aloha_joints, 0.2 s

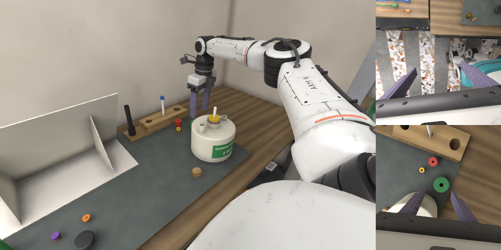R joints 110 62 -122 46 108 -82 -19, 501 -617 112, 7 1 -100, 1 -100 -1, 73. L joints 20 121 26 117 -39 112 -141, 230 340 371, 0 0 -100, 0 -100 0, 128. Torso joints 377. Base. Head -51 35. Camera 125 -69 503, 51 -64 -57, -78 -62 0
[0.347, 2.108, 0.453, 2.037, -0.673, 1.950, -2.456, 1.00, 1.914, 1.078, -2.131, 0.810, 1.892, -1.438, -0.338, 0.57, 0.377, 0.000, 0.000, 0.000, -0.899, 0.611]

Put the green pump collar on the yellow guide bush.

[0.347, 2.108, 0.453, 2.036, -0.672, 1.951, -2.457, 1.00, 1.801, 1.037, -2.109, 0.717, 1.940, -1.360, -0.391, 0.57, 0.377, 0.000, 0.000, 0.000, -0.899, 0.611]
